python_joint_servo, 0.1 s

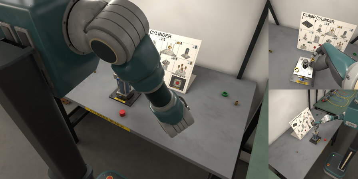R joints 16 21 -56 116 -3 -72 80, 432 85 193, 6 43 -90, 99 -14 0, 5, tips 14 32 124, 17 59 126, 7 45 63, -10 42 56, -22 41 51. Torso joints 899. Base. Camera -219 -387 771, 61 42 -67, 52 -85 -6
arm.servo_j([0.282, 0.358, -0.977, 2.018, -0.044, -1.260, 1.393])
arm.gripper.move(0.005)
arm.move_thumb(0.014, 0.032, 0.124)
arm.move_index(0.017, 0.059, 0.126)
arm.move_middle(0.007, 0.045, 0.063)
arm.move_ring(-0.010, 0.042, 0.056)
arm.move_little(-0.022, 0.041, 0.051)
torso.move(0.899)
base.move(0.000, 0.000, 0.000)

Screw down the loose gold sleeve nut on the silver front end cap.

arm.servo_j([0.473, 0.513, -1.050, 1.950, 0.438, -0.992, 1.009])
arm.gripper.move(0.009)
arm.move_thumb(0.014, 0.028, 0.124)
arm.move_index(0.017, 0.062, 0.125)
arm.move_ring(-0.010, 0.043, 0.056)
arm.move_little(-0.021, 0.040, 0.051)
